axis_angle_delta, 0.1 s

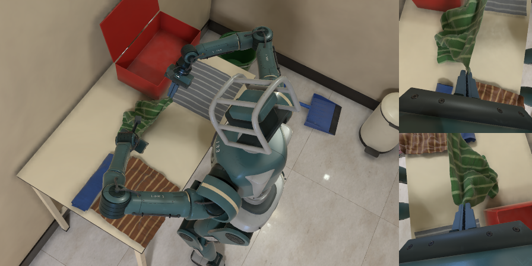R 454 -188 156, 10 48 -87, 99 2 13, 3. L 450 73 156, 12 -45 -88, -99 1 -14, 2. Base. Camera -72 705 1758, 18 -44 -88, -86 -50 7

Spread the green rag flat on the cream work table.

right position: -2.1 -0.2 -1.8; rotation: -0.91 -0.41 0.01 1.6; gripper: 0.5
left position: -2.0 -0.2 -1.9; rotation: 0.78 -0.61 0.18 1.5; gripper: 0.0
base: 0.0 0.0 0.0
